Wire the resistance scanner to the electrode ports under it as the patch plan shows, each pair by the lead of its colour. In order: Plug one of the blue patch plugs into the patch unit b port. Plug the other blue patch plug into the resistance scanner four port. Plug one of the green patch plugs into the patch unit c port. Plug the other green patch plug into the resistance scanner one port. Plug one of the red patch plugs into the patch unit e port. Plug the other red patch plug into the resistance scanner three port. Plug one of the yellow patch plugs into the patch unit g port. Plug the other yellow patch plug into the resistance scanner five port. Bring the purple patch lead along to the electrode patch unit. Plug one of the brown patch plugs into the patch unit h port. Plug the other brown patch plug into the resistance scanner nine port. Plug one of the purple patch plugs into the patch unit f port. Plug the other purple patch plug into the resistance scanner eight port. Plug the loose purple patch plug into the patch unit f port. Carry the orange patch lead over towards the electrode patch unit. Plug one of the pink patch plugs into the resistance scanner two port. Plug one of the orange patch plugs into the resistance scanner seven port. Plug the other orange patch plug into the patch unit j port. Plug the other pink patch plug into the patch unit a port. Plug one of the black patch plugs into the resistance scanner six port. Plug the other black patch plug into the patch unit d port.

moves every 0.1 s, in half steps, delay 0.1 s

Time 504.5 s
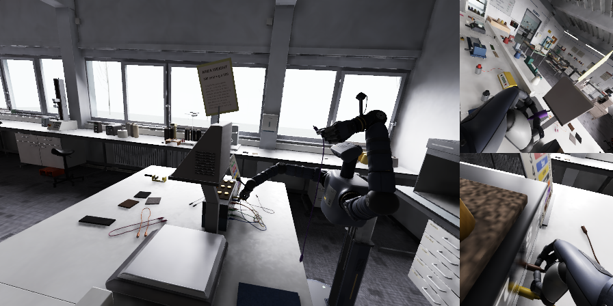C514 R526676585454588491524522595001t514535606i518556608m506545563r490543556l478542551e607610606 L585516441425538555555490583001t517465606i519444608m506455562r490457556l478458551e637569403

R498500502t500499500i500501500
R500500502t500498500i500502500
R510496499t500496500i500503500
R524492497t500496501i500503500
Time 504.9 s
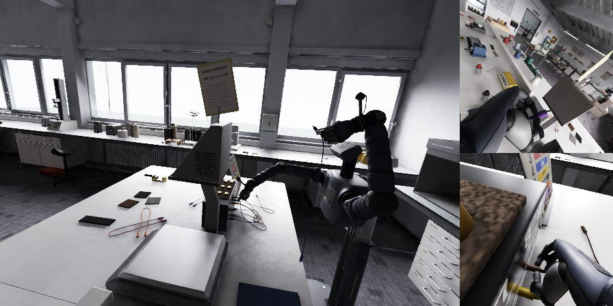C514 R526676585453588491524522595004t514533606i518558609m506545563r490543556l478542551e607610607 L585516441425538555555490583001t517465606i519444608m506455562r490457556l478458551e637569403

R553484491t500497500e515474532
R583474484t501501500i499504500m500499505r500498503l500499501
R600468482502504500500t502501499i499502499m500499506r500498507l501498505
R601462484508510499500t503501500m500500506l500498504
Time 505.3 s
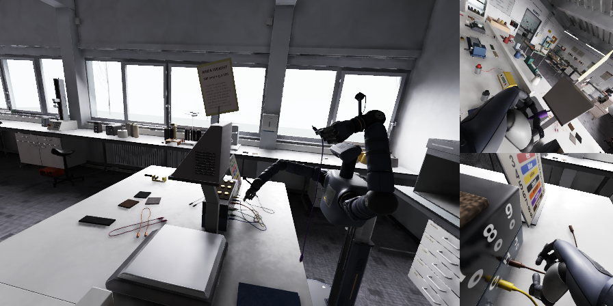C514 R539672583453588492524522595008t515531606i518562609m506544565r490541558l478541551e610605614 L585516442425538555555490583001t517465606i519444608m506455562r490457556l478458551e637569403

R572454496518524496500m500500506r500500503l501498504
R540450511527540492500m500500502r500500502l500499504e483450448
R525458531527550490500m500500502r500500502e483440440
R525468551521556493500m500500502l500500503e494446456
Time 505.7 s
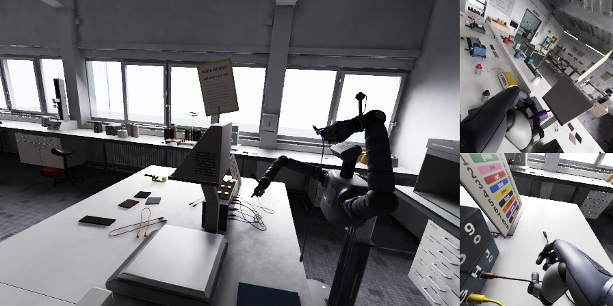C514 R553662584456589514545507589007t517531606i518563608m506544571r490541563l479539557e611597613 L585516442425538554555490583001t517465606i519444608m506455562r490457556l478458551e637569403

R533482574512558496500m500499503r500500502e505472495
R539494589504560497500m500500502e514496528
R540504597500560498500m500500501
R535510592500558500500
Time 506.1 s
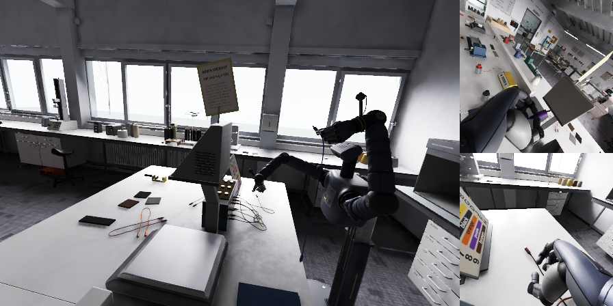C514 R561659602471588537579500562007t517531606i518563608m506544574r490541565l479539560e612590611 L585516441425538555555490583001t517465606i519444608m506455562r490457556l478458551e637569403

R528532571500560500500
R521556550500558500500
R513558533502546500500
R507546521500532500500
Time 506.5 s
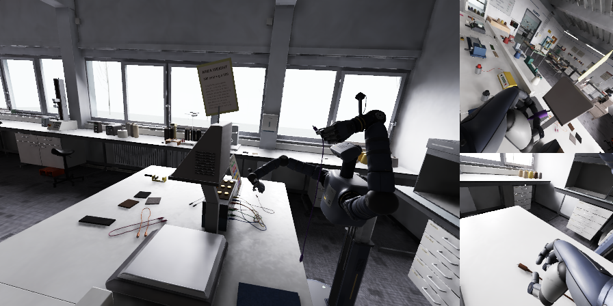C514 R568668616489588546597500523007t517531606i518563608m506544574r490541566l479539560e613598618 L585516441425538555555490583001t517465606i519444608m506455562r490457556l478458551e637569403

R503526510500518500500
hold
hold
hold
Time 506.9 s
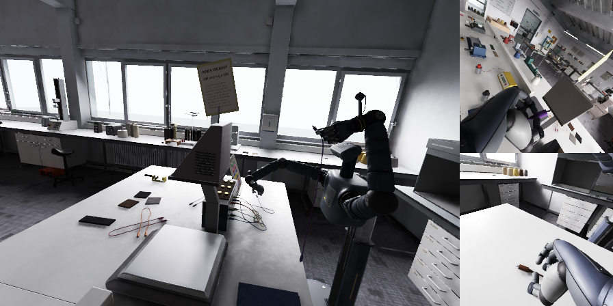C514 R568672618495588547599500511007t517531606i518563608m506544574r490541566l479539560e612603617 L585516442425538555555490583001t517465606i519444608m506455562r490457556l478458551e637569403

hold
hold
R498500502
hold
hold
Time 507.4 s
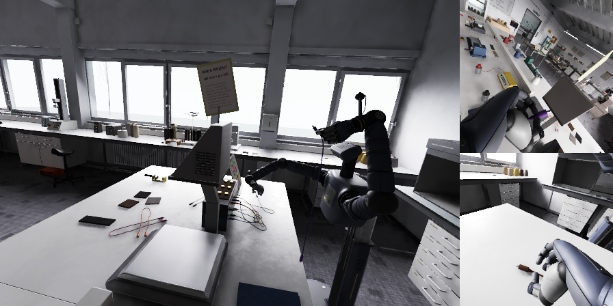C514 R568672618494588547599500512007t517531606i518563608m506544574r490541566l479539560e612603617 L585516442425538555555490583001t517465606i519444608m506455562r490457556l478458551e637569403

Lt502491495
hold
hold
R511528521500498500500t500497500i500503500
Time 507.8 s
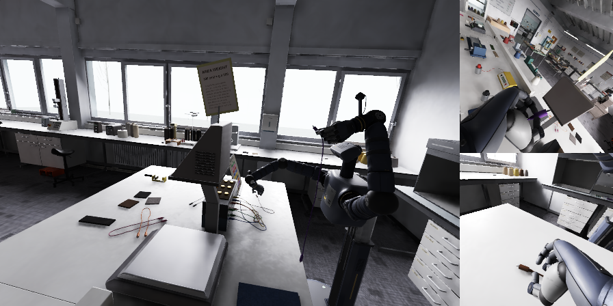C514 R568672618494588547599500512007t517531606i518563608m506544574r490541566l479539560e612603617 L585516441425538555555490583001t518465606i519444608m506455562r490457556l478458551e637569403

R521554537
R517556536498498500500
R503540522
R499528508
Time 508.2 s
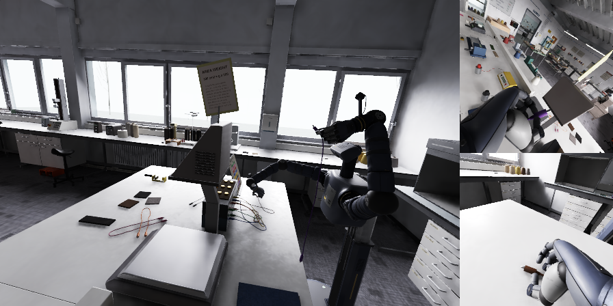C514 R571682625493588546599500513012t517528606i518566608m506544574r490541566l479539560e614607621 L585516442425538555555490583001t518465606i519444608m506455562r490457556l478458551e637569403

R500520500
R500512498
R500506500
hold
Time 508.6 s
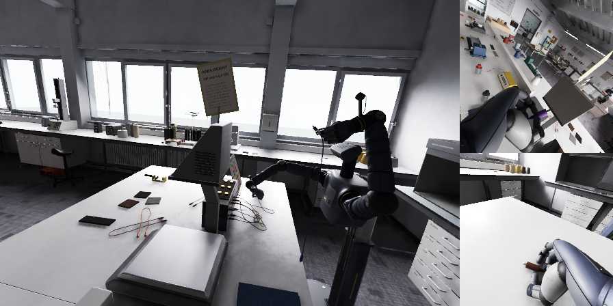C514 R571685625493588546599500513011t517528606i518566608m506544574r490541566l479539560e613610621 L585516441425538555555490583001t518465606i519444608m506455562r490457556l478458551e637569403

hold
hold
Rt500504500i500496500
R500502502t500505500i500495500
Ri500495500
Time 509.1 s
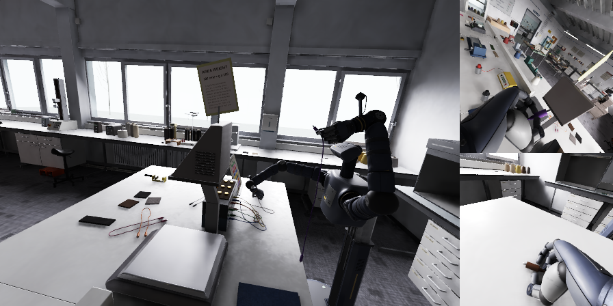C514 R571686625493588546599501513009t518530606i518564608m506544574r490541566l479539560e613610620 L585516441425538555555490583001t518465606i519444608m506455562r490457556l478458551e637569403

Ri501495500
Ri501495500
Rt500502500 Lt501491496
Rt500499500i500499500
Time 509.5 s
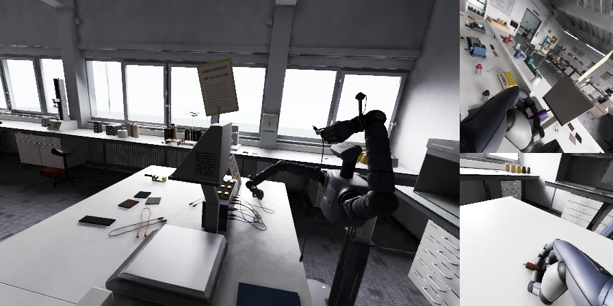C514 R571686625493588546599501513003t518533606i519558608m506544574r490541566l479539560e613610620 L585516441425538555555490583001t518465606i519444608m506455562r490457556l478458551e637569403

R500500500t500503498i500497498m500500498r500500499l500501498
R500490500t501506496i501493496m500500497r500500497l501500497
R500478500i501494497m500500497l501501497
R500462500t500504499i501495498m500500497r500500497l501501497
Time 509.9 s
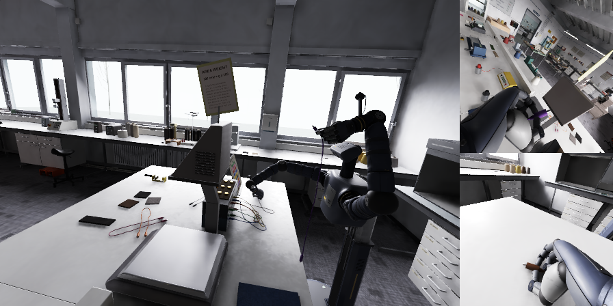C514 R571684625493588546599500513001t518534605i519557607m506544572r490541564l479539557e614609621 L585516442425538555555490583001t518465606i519444608m506455562r490457556l478458551e637569403

R500454500t500502500i501496499m500500497r500500497
R500466500m500500497l500500498
Rt500503499m500500497r500500497l500500498
Ri500496498m500500497l500500498
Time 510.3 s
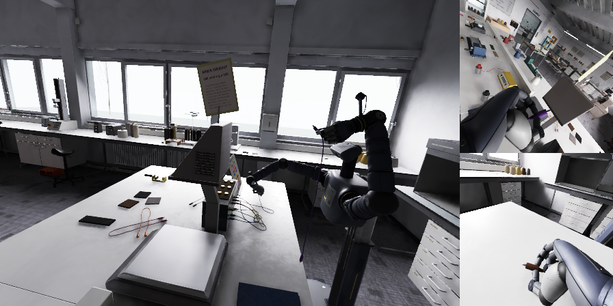C514 R571677625493588546599501513001t518534606i519557608m506544568r490541560l479540554e615605622 L585516441425538555555490583001t518465606i519444608m506455562r490457556l478458551e637569403

hold
R500496500500498500500m500501498r500501498l500501498
R499476494500488500500
R496452488500476502500
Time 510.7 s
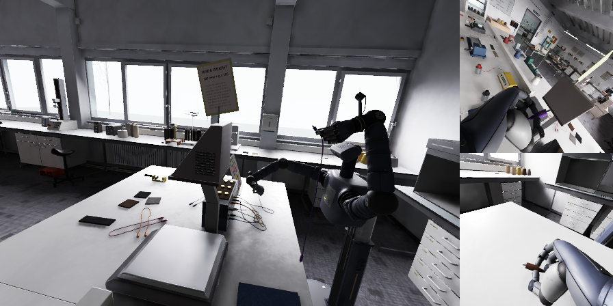C514 R570676625493588546599500515002t518534606i518557608m506544565r490541558l479541552e615605622 L585516442425538555555490583001t518465606i519444608m506455562r490457556l478458551e637569403

R489428477500460502500m500500499r499501499
R483418464498446502500
R472436443498440502500t500504498i501494497m500500499r499501499e506444487
R462464429498440502500t500505497r500501499e494460473
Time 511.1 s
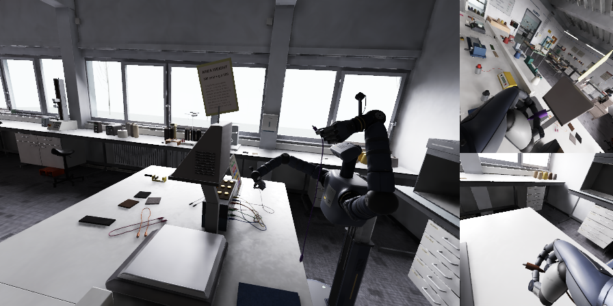C514 R567661618476588540588503547002t518534606i518557608m506545564r490542557l478541551e618594624 L585516442425538555555490583001t518465606i519444608m506455562r490457556l478458551e637569403

R455482422496442503500t500503499i501496498
R452488420496442503500
R457488427496440503500
R463486439494440503500
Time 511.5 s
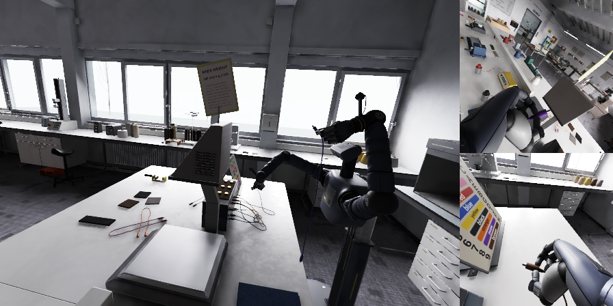C514 R556657601460589524559505580002t518534606i519557608m506545563r490543556l478541551e616588617 L585516441425538555555490583001t518465606i519444608m506455562r490457556l478458551e637569403

R466482458494444499500t501504498i501495497
R462482477494452497500
R457492494496472499500t500503499i500496498
R450500507498490500500
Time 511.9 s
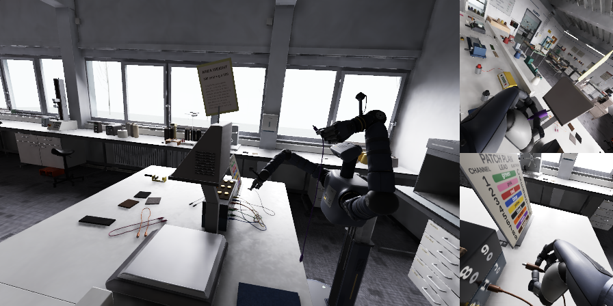C514 R548653592456590504525508597002t518534606i519557608m506545563r490543556l478541551e617585617 L585516441425538555555490583001t518465606i519444608m506455562r490457556l478458551e637569403

R449504511
R451502509
R461502508t501504498i501495497
R473502506t501503498i501496498
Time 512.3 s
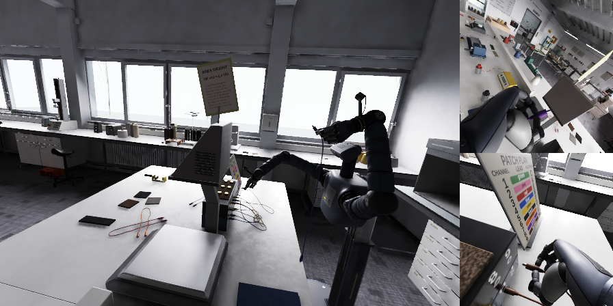C514 R537654594456590502523509597002t518534606i518557608m506545563r490543556l478541551e614588614 L585516441425538554555490583001t518465606i519444608m506455562r490457556l478458551e637569403

R486500504
hold
Rt500503499
hold
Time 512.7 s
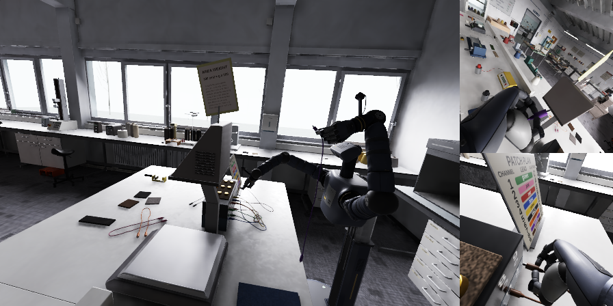C514 R534654594456590502523509597002t518534606i519557608m506545563r490543556l478541551e613589612 L585516442425538555555490583001t518465606i519444608m506455562r490457556l478458551e637569403

R500498502 Lt500492496
R492498503500498500500
R486498502500496502500
R484498502
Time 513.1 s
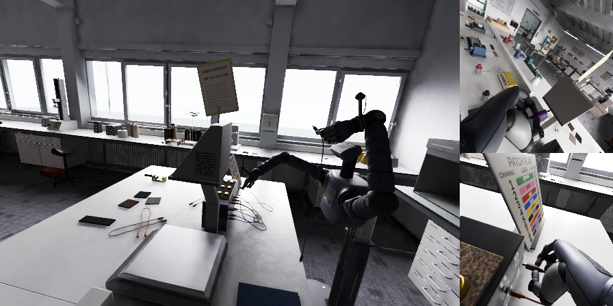C514 R533654595455589502522509597002t518534606i519557608m506545563r490543556l478541551e613589612 L585516441425538555555490583001t517465606i519444608m506455562r490457556l478458551e637569403

R488500502
R490500501
R492500501
hold
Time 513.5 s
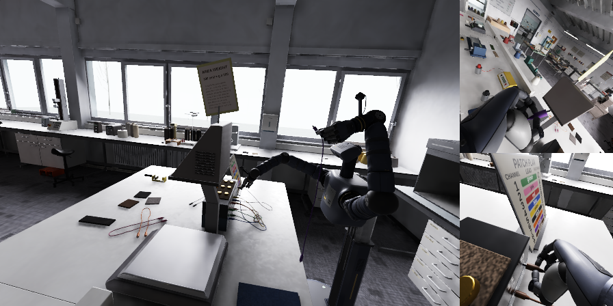C514 R531654595455589502521509597002t518534606i519557608m506545563r490543556l478541551e612590611 L585516441425538555555490583001t517465606i519444608m506455562r490457556l478458551e637569403

hold
Rt501505498i501495497
Rt501506497i501494496
R496500503t501508496i501491495
R494500503t502514492i503486491m500500501r500500501
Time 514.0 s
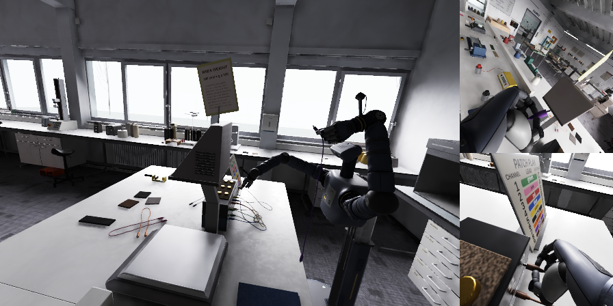C514 R530654595455589502521509597002t517534606i519557607m506545563r490543556l478541551e612590611 L585516442425538555555490583001t517465606i519443608m506455562r490457556l478458551e637569403

R492500501t503519489i504482488
R490500501m500500499r500501500
R486500504t503520488i504481487
R484500504r500500499
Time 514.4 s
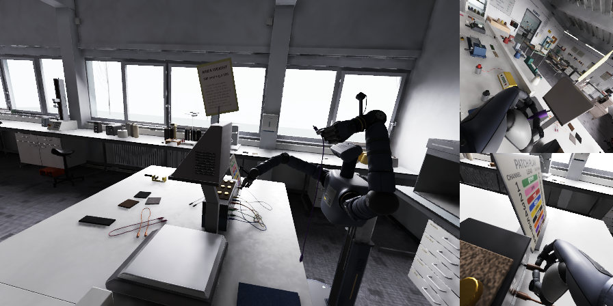C514 R530654595455589502521509597001t517535605i519557607m506545564r490543557l478541551e611590610 L585516441425538555555490583001t517465606i519443608m506455562r490457556l478458551e637569403

R482500504t504520489
R480502505
R478502505
R477502505
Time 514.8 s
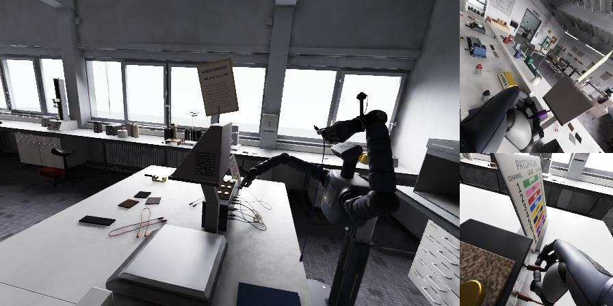C514 R529654596455589502521509597000t514536605i519557608m506545563r490543556l478541551e611591609 L586516441425538555555490583001t517465606i519443608m506455562r490457556l478458551e637569403

R474502504
R476502503
R478502505500500500500
R486502502
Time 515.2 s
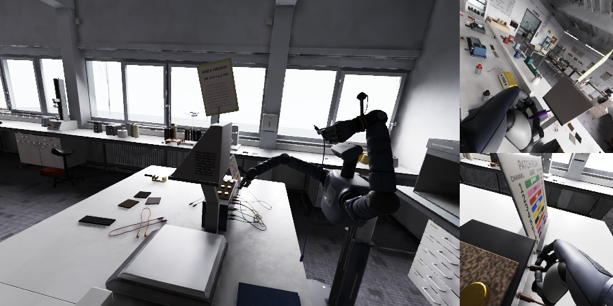C514 R527654596455589502522509597000t512536605i519557608m506545563r490543556l478541551e610592608 L586516441425538555555490583001t517465606i519443608m506455562r490457556l478458551e637569403

R492502501
R492502501
R492500501
hold
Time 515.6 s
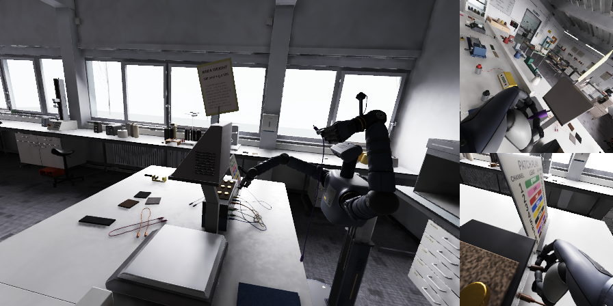C514 R527654596455589502522508597000t512536605i519557608m506545563r490543556l478541551e610591609 L585516441425538555555490583001t517465606i519443608m506455562r490457556l478458551e637569403

hold
R496502499
R498500498
R499500496
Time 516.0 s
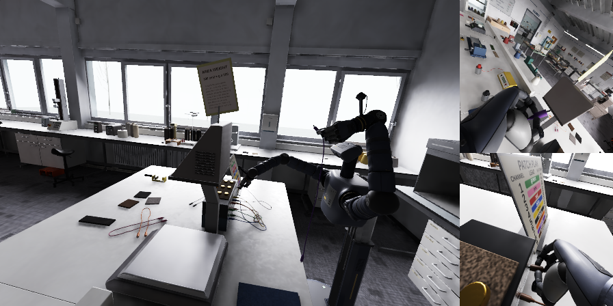C514 R528654596455589502522509597000t513536605i519557608m506545563r490543556l478541551e610591609 L585516441425538555555490583001t517465606i519443608m506455562r490457556l478458551e637569403

R499500494
hold
hold
hold
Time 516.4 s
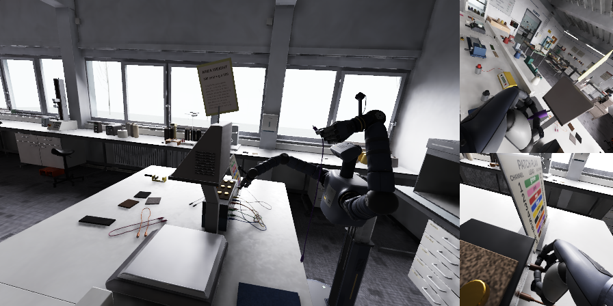C514 R528654595455589502522509597000t514536605i519557608m506545563r490543556l478541551e610591609 L585516442425538554555490583001t517465606i519443608m506455562r490457556l478458551e637569403

R494500499
R490500499t505519488i504480486l500501500
R486500500500498500500
R482500501
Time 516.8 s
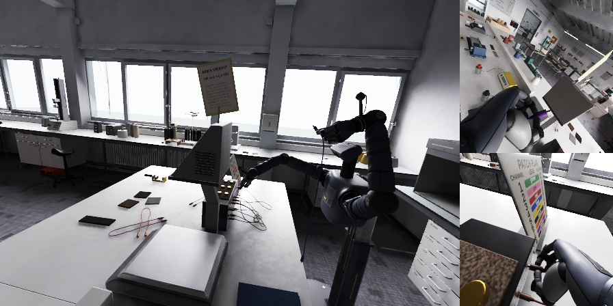C514 R528654595455589502522509597000t514536605i519557608m506545563r490543556l478541551e610591608 L585516442425538555555490583001t517465606i519443608m506455562r490457556l478458551e637569403

R480502499
R478502499
R476502499
R476502499
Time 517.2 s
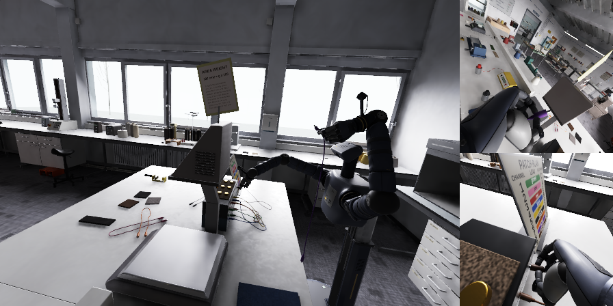C514 R527654596455589502522509597000t512537605i518557608m506545563r490543556l478542551e610592608 L586516442425538555555490583001t517465606i519443608m506455562r490457556l478458551e637569403

R480502499
R482502501
R488502500
R494502499
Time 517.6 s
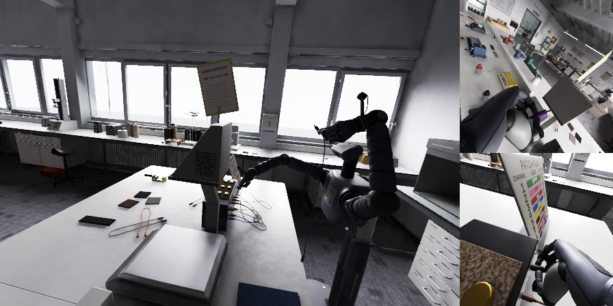C514 R526654596455589502522509597000t512537605i518557608m506545563r490543556l478542551e609592607 L586516442425538555555490583001t517465606i519443608m506455562r490457556l478458551e637569403

R496502499
hold
hold
R496500499t505514492i503484490 L490506503500502500500
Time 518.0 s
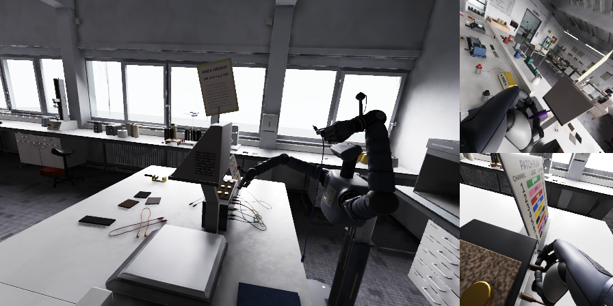C514 R526654596455589502521509597000t513537605i519557608m506545563r490543556l478542551e610592608 L585516442425538554555490583001t517465606i519443608m506455562r490457556l478458551e637569403

R498500498t502505498i501494498 L483512508498506500500
Rt500499500i500501500 L476518514496508501500
R498500498t499498500i499502500 L474522516496510501500
R508498497t500497500i500503500 L472526516496512499500
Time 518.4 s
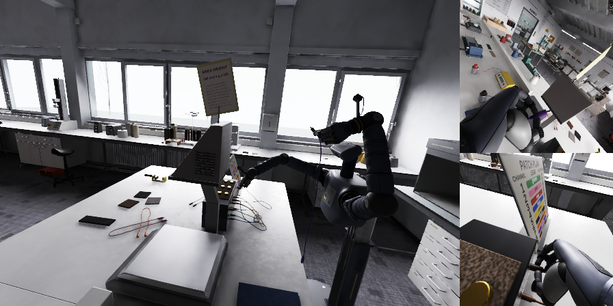C514 R527654596455589502521509597001t513536605i519558608m506545563r490543556l478542551e610591608 L583518443427538557558492581001t517465606i519443608m506455562r490457556l478458551e636571402

R525492494t500496501e510480511 L472524518496512499500
R559482490t500498500i500502500 L474522518496512501500
R591472483t500500499i500501499 L478524517496512501500
R611468483502498500500t502500500i499502499m500499505r500499502l501498502 L478524517496512501500
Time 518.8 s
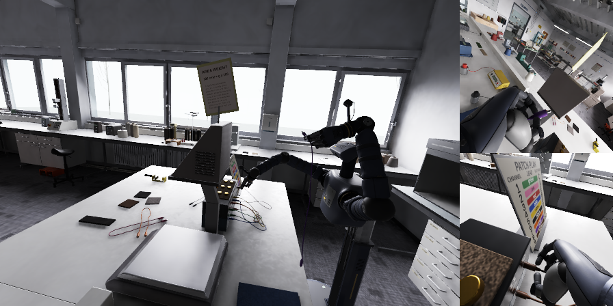C514 R533652594455589502521509597006t512532606i519561608m506545563r490543556l478542551e613587612 L576524447432541562565494576001t517465606i519443608m506455562r490457556l478458551e634575401

R617468488504492499500t503500501m500499506r500498506l500499503 L476522519494512501500
R616472506506476501500t504499501m500500506r500499504l500499504 L474524520494512501500
R611474531508462501500m500500506l500499503 L474524518496512501500
R599468559504460501500m500500505r500500502l501498504 L474524520496512499500
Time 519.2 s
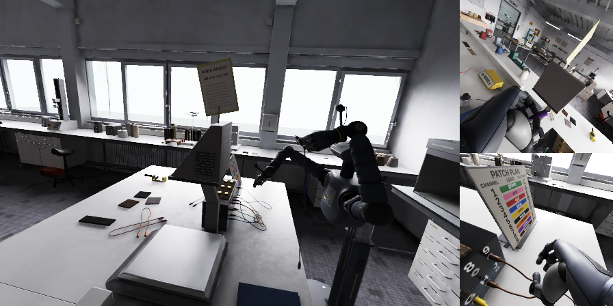C514 R557645592454589501512506599007t515532606i518563608m506544568r490541561l478541554e625579624 L571529451438543566572497570001t517465606i519443608m506455562r490457556l478458551e633579400

R586462581500462500500m500499503e639504610 L477522521496510499500
R577460590496462499500m500500502r500500502l501499503e658528607 L477522521496510501500
R573458591495462497500r500500502 L476522517496512501500
R571458587495460497500r500500502 L480520513496510501500
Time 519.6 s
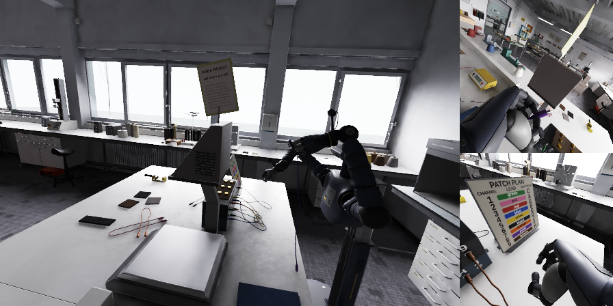C514 R576638607454588487482505598007t517531606i518563608m507543573r490541563l479539558e654580648 L566535456444545570577499563001t517465606i519443608m506455562r490457556l478458551e631582399

R566464580494456497500t501500500i500499500r500500502 L485514508498506500500
R551474560496460499500 L492508503
R534484538498468498500r500499501
R516492516500482498500 L498500498
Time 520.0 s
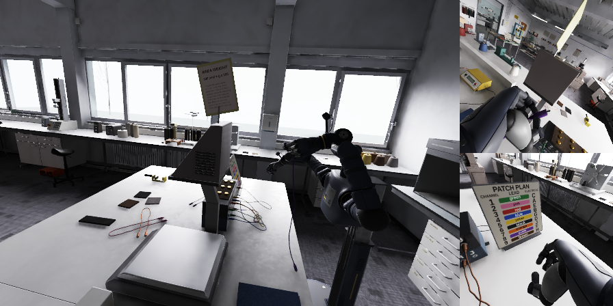C514 R591630623462588471454509588007t517531606i518563608m507543574r490541565l479538559e685602660 L563538458448546572581500559001t517465606i519443608m506455562r490457556l478458551e630584399

R502498502500494500500
hold
hold
R502500502
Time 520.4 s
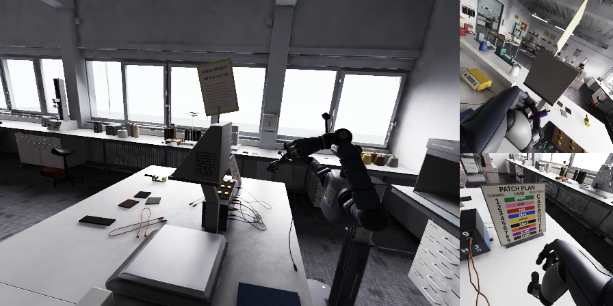C514 R592629625465588467446510584007t518531606i518563608m507543574r490540566l479538559e689607660 L562538458448546572581500559001t517465606i519443608m506455562r490457556l478458551e630584399

hold
hold
hold
hold
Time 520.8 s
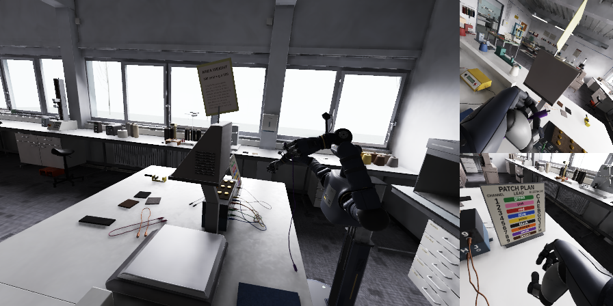C514 R593629625465588467447510584007t518531606i518563608m507543574r490540566l479538559e689607660 L563538458448546572581500559001t517465606i519443608m506455562r490457556l478458551e630584399

L502498500
L504510501498498498500
L506532501497494494500
L512560496494490489500
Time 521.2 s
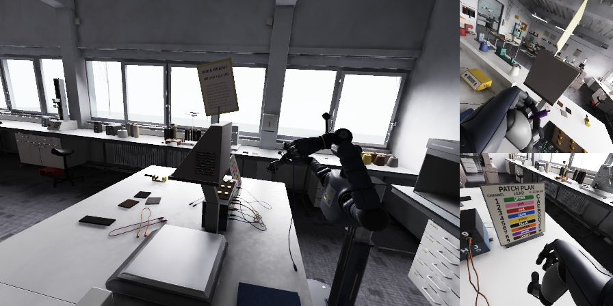C514 R593629625465588467447510584007t518531606i518563608m507543574r490540566l479538559e689607660 L563539458447547571580500560001t517465606i519443608m506455562r490457556l478458551e630584399

L517586494492486483500
L521602493489482481500t502492497i502509494
L523604495487482482500
L524604497489484479500e524522483
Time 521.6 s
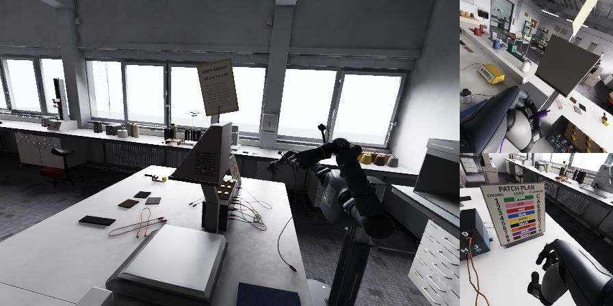C514 R593629625465588467447510584007t518531606i518563608m507543574r490540566l479538559e689607660 L566556457446556562573495568001t517465606i519444608m506455562r490457556l478458551e633589395

L522604497489482479500
L522604495489482479500
L521604493489482479500
L519592493490484483500
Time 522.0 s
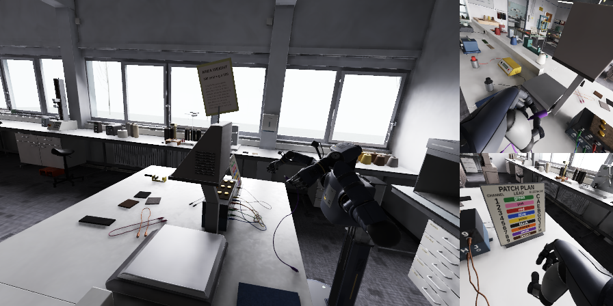C514 R593629625465588467447510584007t518531606i518563608m507543574r490540566l479538559e689608660 L571580455447569550562491578001t518466606i519444607m506455562r490457556l478458551e637594392

L514570496492488485500
L510544499495494491500
L504518499497498496500
L502504500
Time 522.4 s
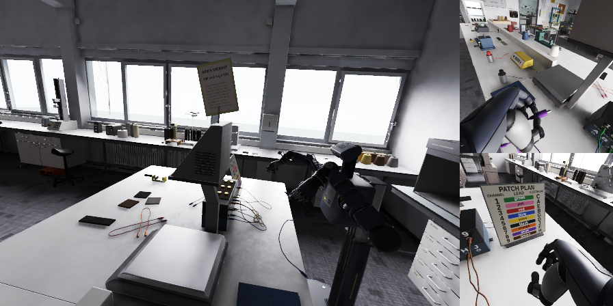C514 R593629625465588467447510584007t518531606i518563608m507543574r490540566l479538559e689608660 L574596454450576541554490584001t518466606i519444607m506455562r490457556l478458551e638598391

L500498500500500498500
hold
hold
hold
